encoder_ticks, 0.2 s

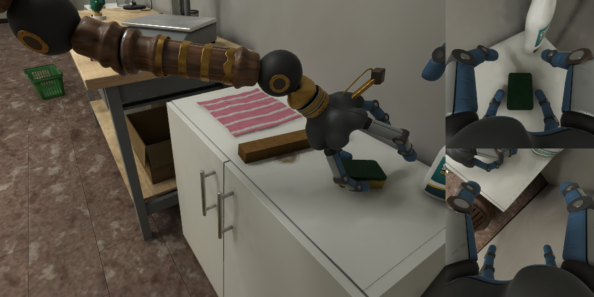R joints 39 56 -60 87 51 -111 122, 765 -279 295, 1 2 -100, -3 -100 -2, 195, tips 0 -110 179, 109 0 179, 0 109 179, -109 0 179. L joints 13 33 -58 64 21 -32 144, 872 -86 68, 66 -42 -62, -1 -83 55, 123, tips 0 71 179, 71 0 179, 0 -71 179, -71 0 179. Torso joints 509. Camera 354 -333 414, 41 71 -57, 86 -51 0
2491,2680,1364,3034,2625,788,3437,195,0,-110,179,109,0,179,0,109,179,-109,0,179,2197,2427,1383,2781,2289,1678,3681,123,0,71,179,71,0,179,0,-71,179,-71,0,179,509

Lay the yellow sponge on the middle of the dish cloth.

2491,2680,1364,3034,2625,788,3437,195,0,-110,179,109,0,179,0,109,179,-109,0,179,2185,2433,1387,2757,2292,1695,3682,123,0,71,179,71,0,179,0,-71,179,-71,0,179,509
